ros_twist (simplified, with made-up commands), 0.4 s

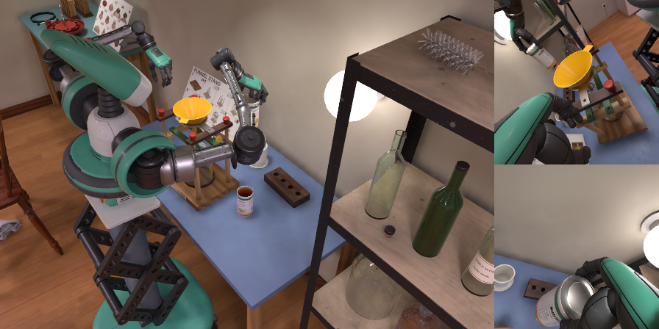R 515 -43 1186, 0 1 -100, 94 -34 0, 58, tips 15 11 124, 24 83 125, 6 83 125, -10 43 56, -22 42 51. L 347 343 1149, -1 1 -100, -27 96 1, 36, tips 15 -21 124, 24 -72 125, 7 -73 125, -10 -40 66, -21 -40 59. Base. Camera -300 -1093 2045, 46 60 -66, 80 -60 1

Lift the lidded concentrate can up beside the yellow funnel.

right_twist: {linear: {x: 0.007, y: 0.215, z: 0.062}, angular: {x: -0.01, y: 0.00, z: 0.02}}
right_gripper: {position: 0.043}
right_thumb: {thumb_x: 0.000, thumb_y: 0.000, thumb_z: 0.000}
right_index: {index_x: 0.000, index_y: 0.000, index_z: 0.000}
right_middle: {middle_x: 0.000, middle_y: 0.000, middle_z: 0.000}
right_ring: {ring_x: 0.000, ring_y: 0.000, ring_z: 0.000}
right_little: {little_x: 0.000, little_y: 0.000, little_z: 0.000}
left_twist: {linear: {x: 0.000, y: 0.000, z: 0.000}, angular: {x: 0.00, y: 0.00, z: 0.00}}
left_gripper: {position: 0.036}
left_thumb: {thumb_x: 0.000, thumb_y: 0.000, thumb_z: 0.000}
left_index: {index_x: 0.000, index_y: 0.000, index_z: 0.000}
left_middle: {middle_x: 0.000, middle_y: 0.000, middle_z: 0.000}
left_ring: {ring_x: 0.000, ring_y: 0.000, ring_z: 0.000}
left_little: {little_x: 0.000, little_y: 0.000, little_z: 0.000}
cmd_vel: {linear: {x: 0.000, y: 0.000}, angular: {z: 0.000}}
